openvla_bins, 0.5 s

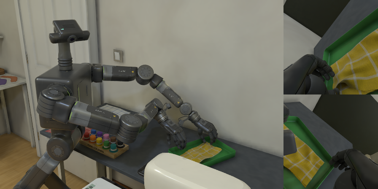R 177 254 1425, 12 96 26, 77 8 -63, 70, tips 15 5 125, 21 89 126, 4 90 125, -12 90 121, -27 88 109. L 372 264 1569, 27 88 39, -75 -6 66, 27, tips 15 -26 125, 21 -68 126, 4 -67 125, -12 -68 122, -28 -70 109. Base. Camera 831, 0 -94 -35

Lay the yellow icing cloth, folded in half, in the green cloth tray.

128 128 128 128 128 128 186 128 128 128 128 128 128 128 128 128 128 128 128 128 128 128 129 131 128 128 128 128 39 128 119 126 128 133 127 128 132 128 128 132 128 128 132 128 128 128 128
